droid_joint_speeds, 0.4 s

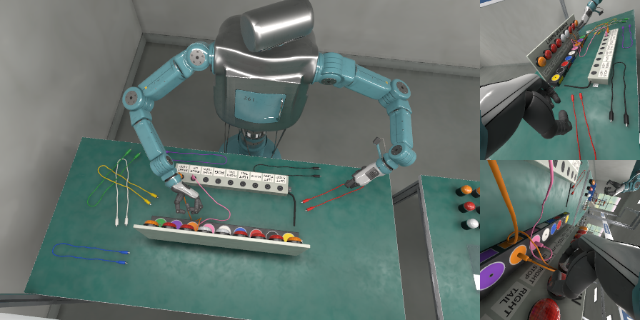R joints 45 55 -56 97 86 -22 -100, 577 -232 148, 86 3 -52, -8 99 -8, 10, tips 17 29 106, 18 65 108, 6 43 74. L joints -9 70 17 105 103 -72 -30, 371 397 189, -17 -20 -96, -77 64 0, 10, tips 17 -29 106, 17 -65 108, 6 -44 74. Torso joints 354. Base. Camera 841 -40 1293, -42 -1 -91, -10 99 3

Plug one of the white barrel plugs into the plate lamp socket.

[-0.02, 0.37, 0.23, 0.27, -0.82, -0.31, 1.56, 0.90, 0.000, 0.000, 0.000, 0.000, 0.000, 0.000, 0.000, 0.000, 0.000, 0.00, 0.00, 0.00, 0.00, 0.00, 0.00, 0.00, 0.89, 0.000, 0.000, 0.000, 0.000, 0.000, 0.000, 0.000, 0.000, 0.000, 0.000, 0.000, 0.000, 0.000]
